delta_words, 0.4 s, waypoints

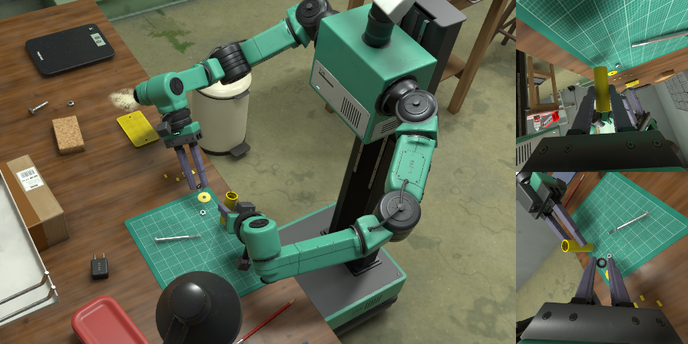R -41 1152 961, 36 75 -56, -86 50 13, 21. L 34 1168 904, -27 59 76, -96 -18 -21, 25. Camera 1236, 6 75 66, 100 -9 0

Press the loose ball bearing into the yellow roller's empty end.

R right 23 up 7 near 10 tipaway 5 cw 4 tipleft 8 close 21 L left 2 down 4 near 4 tipaway 7 ccw 16 tipright 3 close 25
